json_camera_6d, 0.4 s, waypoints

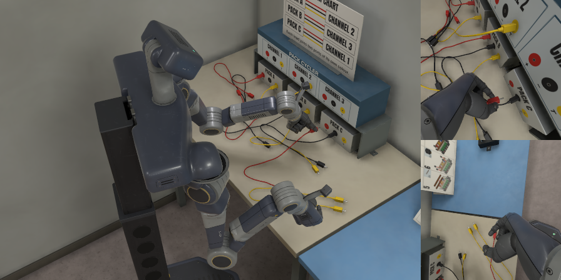R 328 194 1562, 32 -28 90, 39 91 15, 13, tips 16 27 124, 15 67 125, 7 43 74, -10 40 66, -22 39 59. L 393 -44 1938, 75 56 35, 32 15 -94, 3, tips 16 -33 124, 16 -57 126, 7 -45 63, -11 -43 56, -22 -42 51. Base. Camera 2266, -6 -72 -69
{"right": {"position": [0.328, 0.194, 1.562], "rotation": [0.862, -0.308, -0.403, 0.392, 0.908, 0.145], "gripper": 0.013, "thumb": [0.016, 0.027, 0.124], "index": [0.015, 0.067, 0.125], "middle": [0.007, 0.043, 0.074], "ring": [-0.010, 0.040, 0.066], "little": [-0.022, 0.039, 0.059]}, "left": {"position": [0.393, -0.044, 1.938], "rotation": [0.572, -0.818, 0.066, 0.322, 0.149, -0.935], "gripper": 0.003, "thumb": [0.016, -0.033, 0.124], "index": [0.016, -0.057, 0.126], "middle": [0.007, -0.045, 0.063], "ring": [-0.011, -0.043, 0.056], "little": [-0.022, -0.042, 0.051]}, "base": [0.000, 0.000, 0.000]}

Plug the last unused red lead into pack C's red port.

{"right": {"position": [0.328, 0.194, 1.562], "rotation": [0.862, -0.308, -0.403, 0.393, 0.908, 0.145], "gripper": 0.013, "thumb": [0.016, 0.028, 0.124], "index": [0.015, 0.068, 0.125], "middle": [0.007, 0.044, 0.074], "ring": [-0.010, 0.040, 0.066], "little": [-0.022, 0.039, 0.059]}, "left": {"position": [0.415, -0.040, 1.992], "rotation": [0.488, -0.862, 0.139, 0.401, 0.080, -0.913], "gripper": 0.000, "thumb": [0.018, -0.051, 0.118], "index": [0.019, -0.041, 0.119], "middle": [0.007, -0.045, 0.063], "ring": [-0.011, -0.043, 0.055], "little": [-0.022, -0.041, 0.051]}, "base": [0.000, 0.000, 0.000]}
